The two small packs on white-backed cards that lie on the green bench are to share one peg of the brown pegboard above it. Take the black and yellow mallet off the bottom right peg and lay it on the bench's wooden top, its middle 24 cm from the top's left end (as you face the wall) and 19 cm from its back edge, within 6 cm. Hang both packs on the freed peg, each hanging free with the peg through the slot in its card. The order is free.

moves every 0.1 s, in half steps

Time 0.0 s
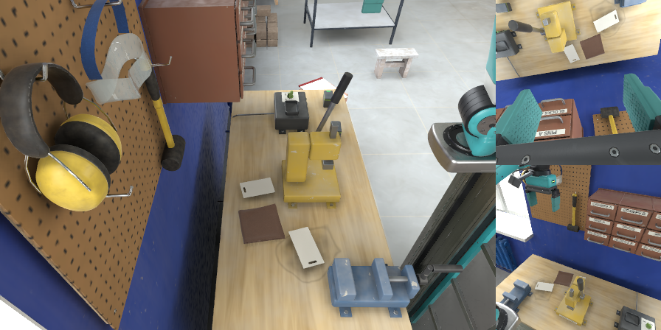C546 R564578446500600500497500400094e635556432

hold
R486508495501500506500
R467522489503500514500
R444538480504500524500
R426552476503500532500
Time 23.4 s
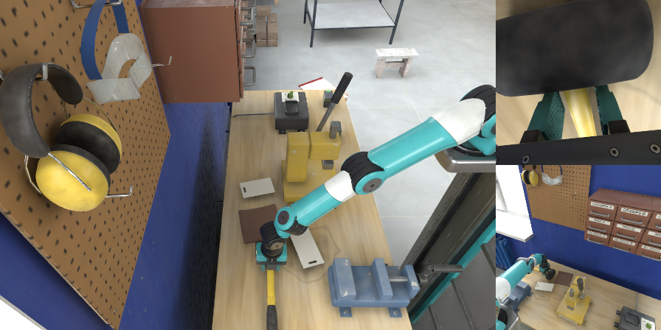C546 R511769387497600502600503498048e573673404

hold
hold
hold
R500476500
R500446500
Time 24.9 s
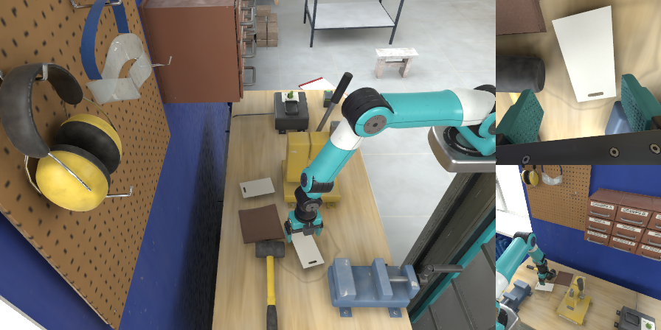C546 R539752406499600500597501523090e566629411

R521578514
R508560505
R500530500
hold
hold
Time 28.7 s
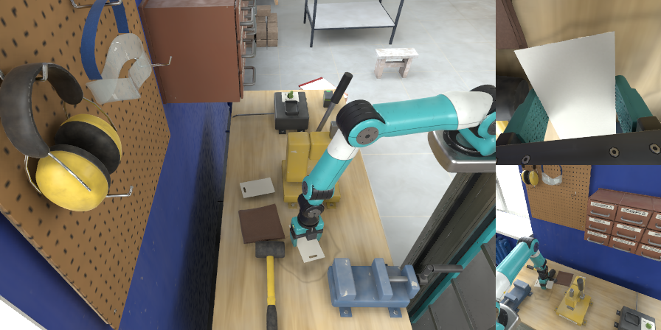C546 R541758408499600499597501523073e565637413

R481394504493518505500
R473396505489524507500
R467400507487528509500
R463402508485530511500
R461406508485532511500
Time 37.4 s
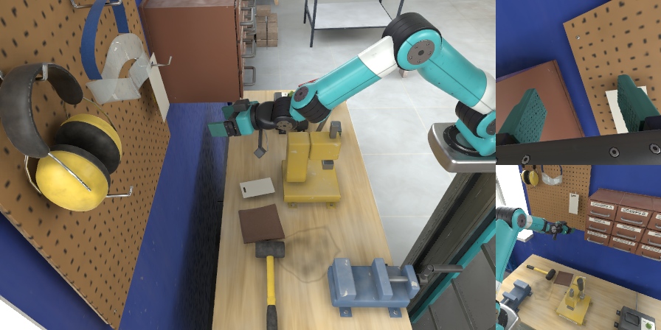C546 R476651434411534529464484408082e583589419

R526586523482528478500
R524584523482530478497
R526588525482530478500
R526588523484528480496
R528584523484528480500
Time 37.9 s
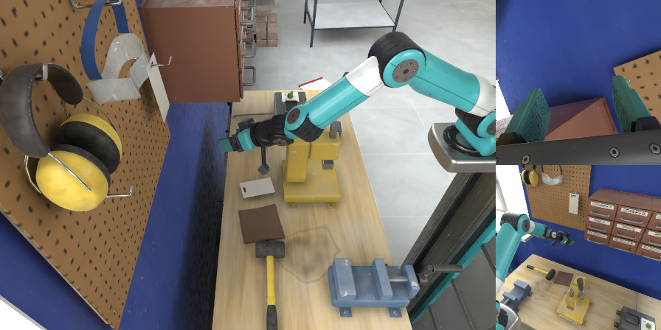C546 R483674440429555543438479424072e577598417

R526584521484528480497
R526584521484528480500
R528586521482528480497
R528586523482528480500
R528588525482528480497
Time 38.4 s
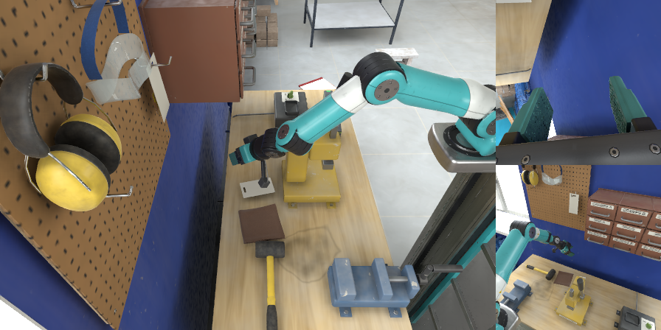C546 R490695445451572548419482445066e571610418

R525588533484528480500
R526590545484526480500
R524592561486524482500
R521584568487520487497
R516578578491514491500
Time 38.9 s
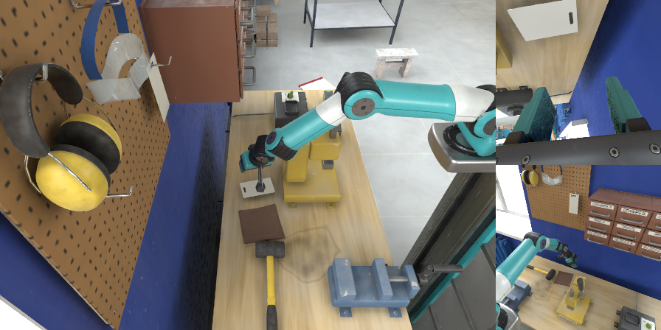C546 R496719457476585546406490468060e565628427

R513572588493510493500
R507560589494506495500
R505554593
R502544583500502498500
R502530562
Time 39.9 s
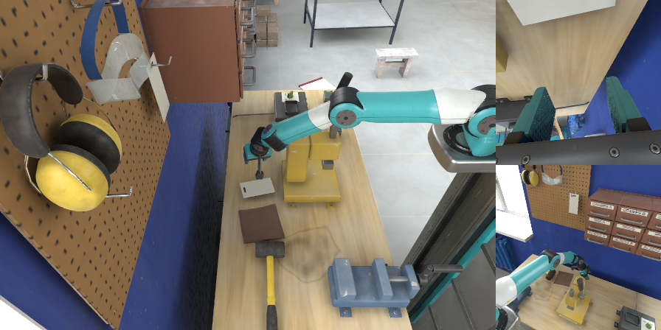C546 R499739487484589543403494476060e565649445

R500506500e500506500
R500522500e500518502
R500540500e500536502
R500548500e500548502
R500556500e502556500
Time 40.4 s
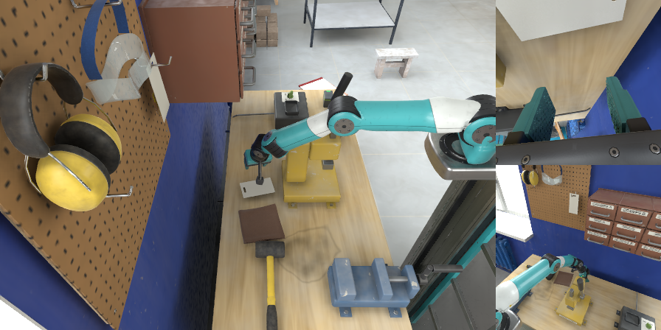C546 R499749487484589543403494476060e565657445

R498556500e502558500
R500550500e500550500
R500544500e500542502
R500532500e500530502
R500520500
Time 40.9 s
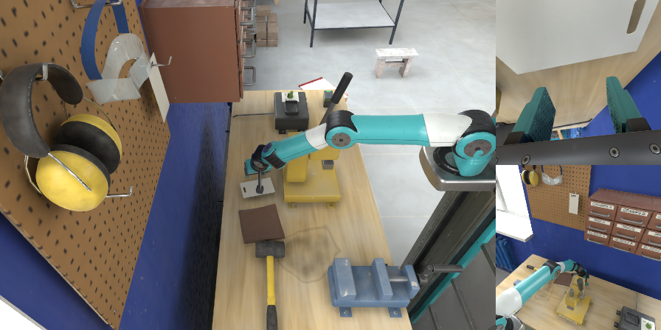C546 R499761487484589543403494476060e566670445

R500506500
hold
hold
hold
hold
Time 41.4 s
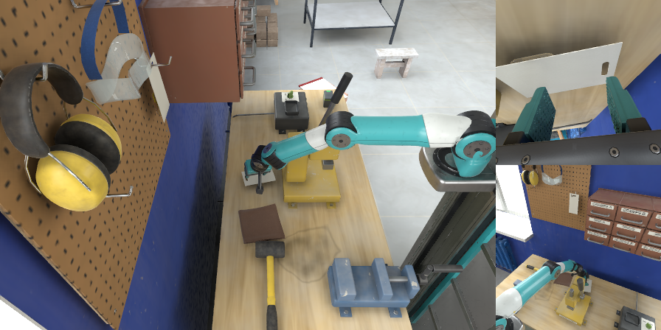C546 R499760487484589543403494476060e565670445

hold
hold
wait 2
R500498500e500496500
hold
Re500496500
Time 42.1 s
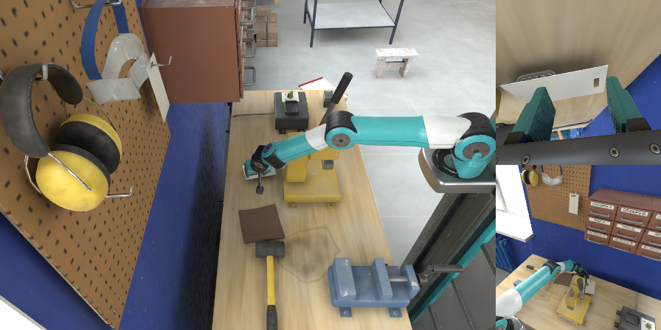C546 R499760487484589543403494476060e565670445

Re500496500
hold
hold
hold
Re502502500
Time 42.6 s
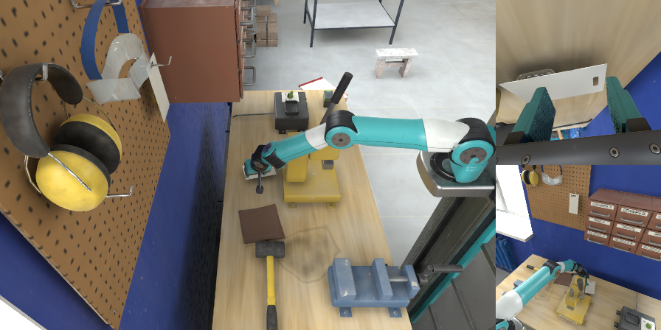C546 R499760487484589543403494476060e565670445

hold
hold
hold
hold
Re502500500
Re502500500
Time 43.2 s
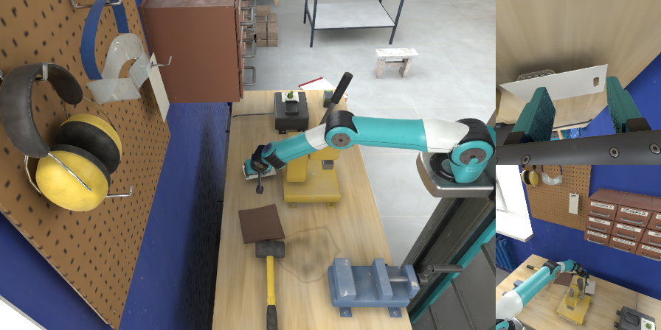C546 R499760487484589543403494476060e565670445

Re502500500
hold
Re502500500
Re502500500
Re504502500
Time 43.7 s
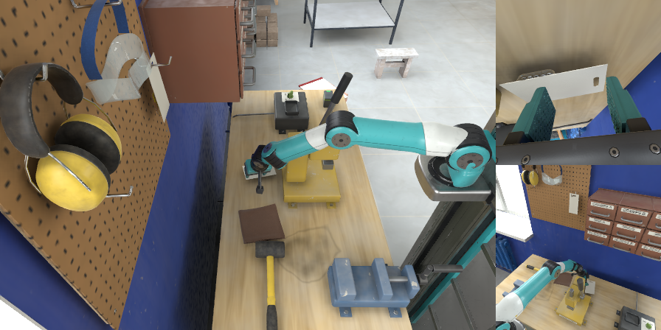C546 R499760487484589543403494476060e565670445

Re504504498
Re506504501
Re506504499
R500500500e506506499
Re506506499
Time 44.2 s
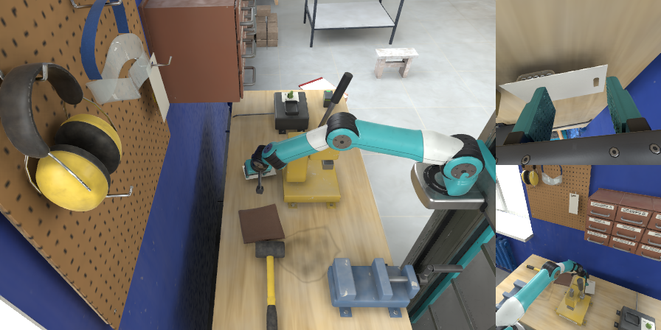C546 R499760487484589543403494476060e566671445

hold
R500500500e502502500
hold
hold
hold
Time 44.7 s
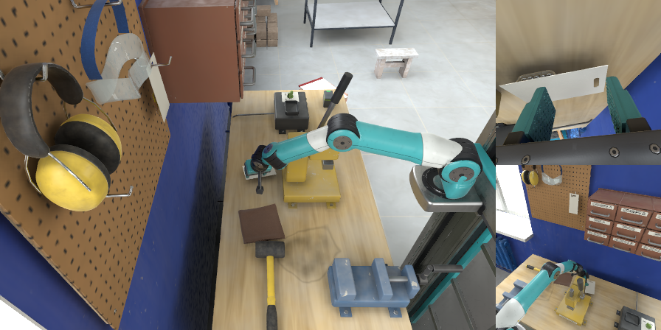C546 R499761487484589543403494476060e567672445

hold
R502498504501506506500
R501496510501516512497
R502496516502524516500
R502496518504528521497
R502494518504530522496
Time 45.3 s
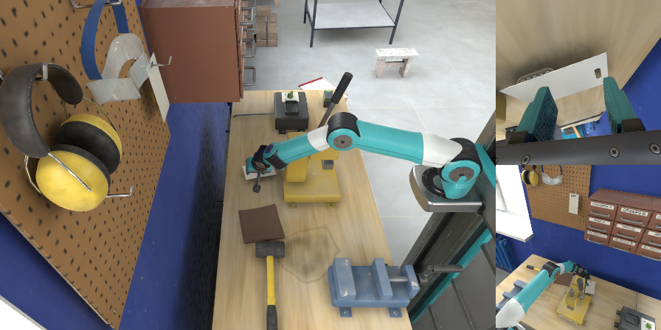C546 R500760490481586548402483491054e567671445

R504494521504530522496
R504494522506532523500
R504492522506532523500
R504494521504532524500
R504494521504532524497
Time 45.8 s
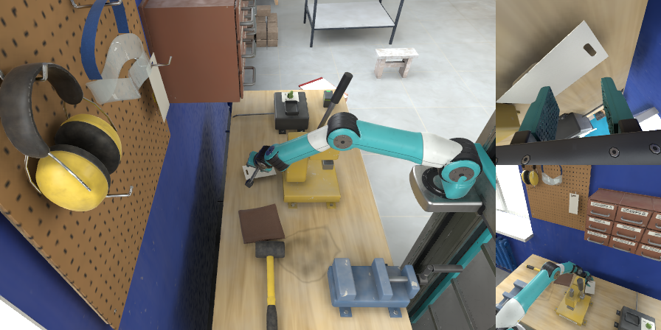C546 R501758495479580556408464516050e567671445

R504494521504530522500
R504494521504530521497
R504494522506532523500
R506496523506532523500
R507500527504530522500
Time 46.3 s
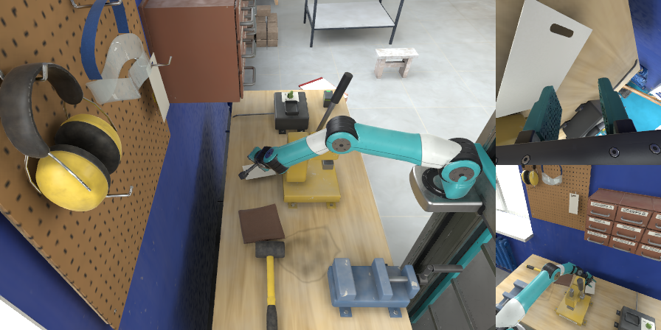C546 R502756501481572566428443541044e566675445

R507502529504530522500
R509502529504532522500
R509502529506532523500
R509502531506532523500
R509502531504532522500
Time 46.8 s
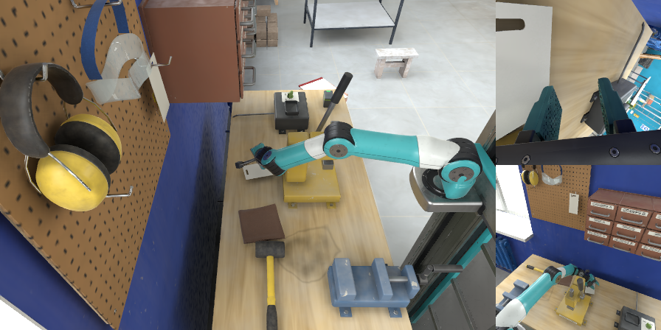C546 R504757509487566574456429555044e566683447

R509500531504532522500
R509504529506530523500
R508510523504526519500
R508518519503520514500
R505526513503512508500
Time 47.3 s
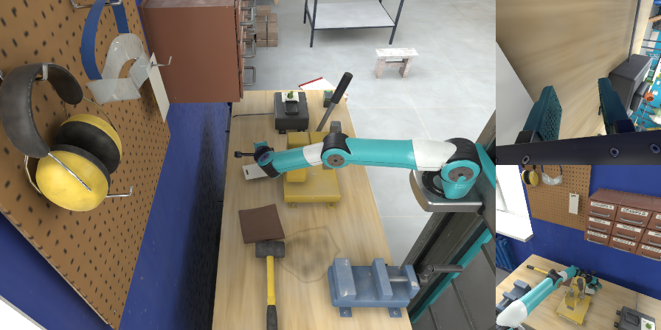C546 R506759516495562579485422560044e566695448

R502530504502504504500
R500522500
R500506500
hold
hold
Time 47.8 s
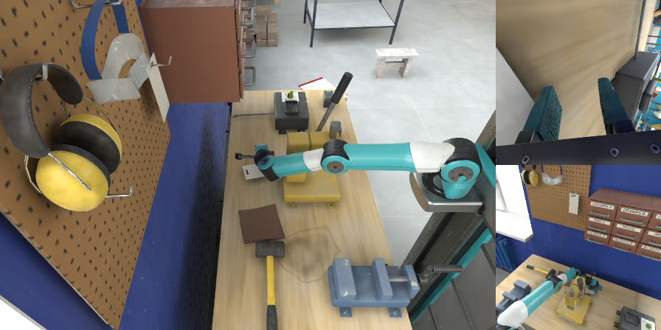C546 R507763517495561579488421560044e567701448

R503502486500502500500
R507502475500504500500
R509504467496504498500
R510504463492506497500
R512506457488508497500
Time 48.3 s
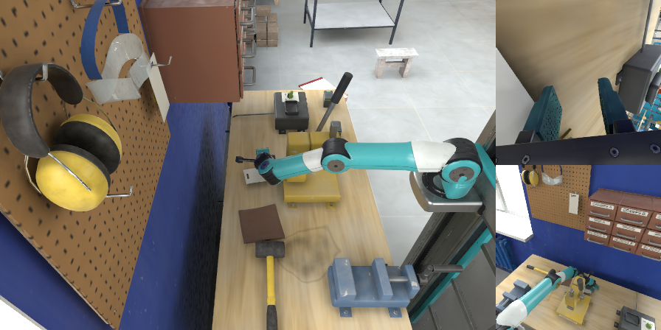C546 R508764511498563577489423563044e566697445

R513508453482510496500
R513508451478512496500
R511508449478512496500
R509508449478510498500
R507508446478510498500
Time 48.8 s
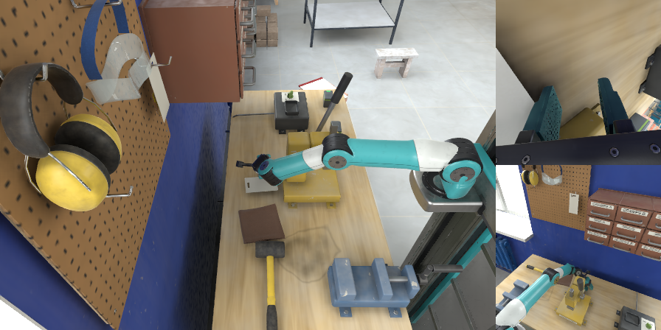C546 R511765498506576565494436576044e565689442

R507508450480508498500
R503508452480504498500
R500504456480502500500
R500504456480500500500
R500502462484500498500
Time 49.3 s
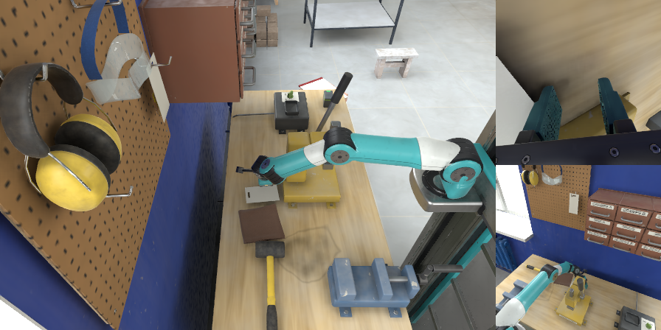C546 R512767485509586549497451587044e565681440

R499504470488500499500
R500502482
R501500494496500500500
hold
R500500502500500500500
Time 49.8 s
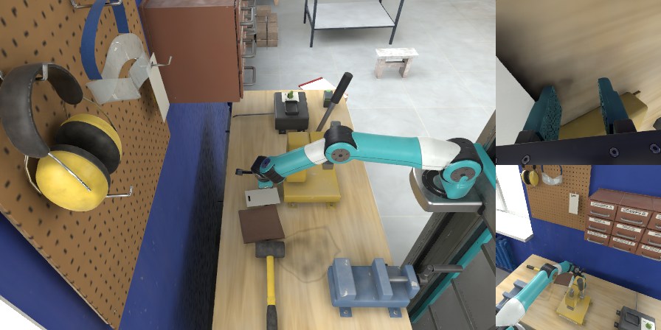C546 R511768481510589544497456590044e565680440

hold
R500488502
R500474502500498500500
R500464500496492498500
R500466496491482493500
R501476486485468488500
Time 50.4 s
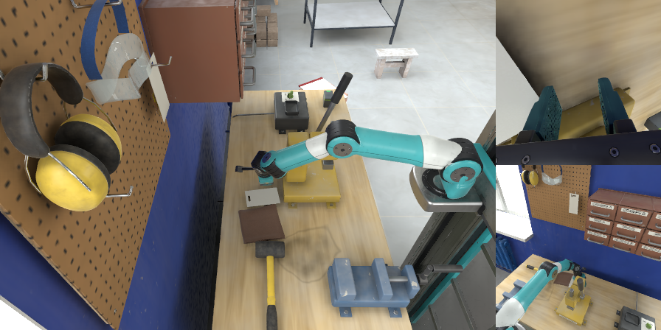C546 R511761481509590542489459591044e566673440

R502488476482454482500
R501496466478438480500
R500502460474424477500
R500504458472412477500
R500506460472406479500
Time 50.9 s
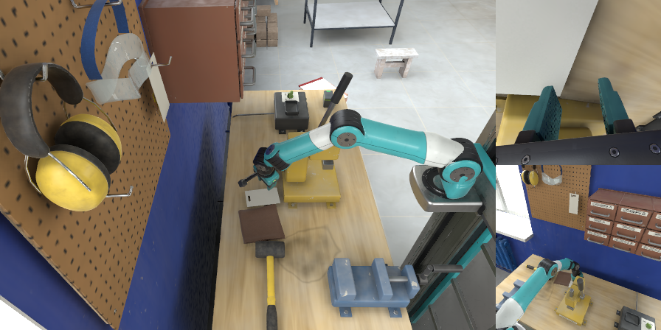C546 R512760472506596527432484572044e568665442

R502504462474402483500
R501504466477402488508
R501506472479402490500
R502506478481402492512
R502504484484402494500
